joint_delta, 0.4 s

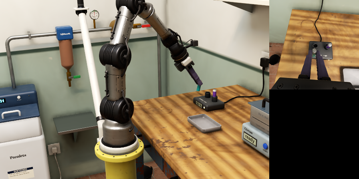R joints -33 3 18 108 -42 29 -111, 420 185 104, 55 -2 -83, -3 -100 0, 13. Camera -290 -1074 559, 30 90 -32, 94 -33 -4

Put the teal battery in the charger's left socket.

R509495513500464485529487
